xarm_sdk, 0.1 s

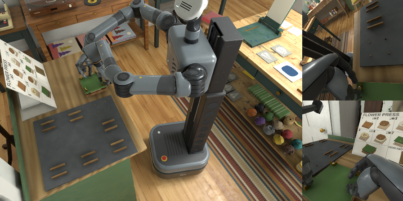R 598 -201 61, -20 54 -81, 88 46 9, 4, tips 17 32 122, 25 61 125, 6 44 75, -13 40 67. L 489 -111 68, 17 -21 -96, 76 -60 26, 11, tips 17 -16 124, 23 -42 115, 6 -44 75, -13 -40 67. Base. Camera 364 831 1046, -10 -62 -78, -99 15 0
right.set_servo_cartesian([597.6, -201.2, 61.0, 173.8, -35.0, 121.3])
right.set_gripper_position(33)
right.move_thumb(16.8, 32.0, 122.5)
right.move_index(24.7, 60.8, 124.8)
right.move_middle(5.6, 43.6, 74.6)
right.move_ring(-13.1, 40.0, 66.9)
left.set_servo_cartesian([489.4, -111.2, 67.8, 164.9, 3.2, 51.0])
left.set_gripper_position(97)
left.move_thumb(16.5, -15.6, 123.5)
left.move_index(23.3, -42.3, 115.1)
left.move_middle(5.6, -43.9, 75.0)
left.move_ring(-13.1, -40.4, 66.6)
base.move(0.0, 0.0, 0.0)

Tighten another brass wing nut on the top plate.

right.set_servo_cartesian([595.6, -202.3, 43.2, 174.0, -34.9, 121.4])
right.set_gripper_position(142)
right.move_thumb(4.1, 19.7, 123.8)
right.move_index(24.6, 60.7, 124.8)
right.move_middle(5.6, 43.7, 74.6)
right.move_ring(-13.1, 40.0, 67.0)
left.set_servo_cartesian([492.5, -112.6, 77.7, 164.8, 3.1, 53.6])
left.set_gripper_position(150)
left.move_thumb(15.5, -13.6, 123.5)
left.move_index(23.3, -43.3, 116.1)
left.move_middle(5.6, -43.9, 75.4)
left.move_ring(-13.2, -39.7, 66.3)
